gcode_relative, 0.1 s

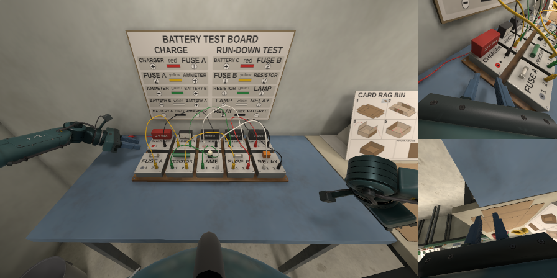R 281 -444 90, -1 -64 -77, 100 -1 -1, 24. L 595 325 64, 38 -71 -59, -88 -48 1, 34. Base. Head 0 38. Camera 115 -2 469, 79 0 -62, 0 -100 0

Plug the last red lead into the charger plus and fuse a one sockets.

M100 (base) 6.3 9.7 0.0
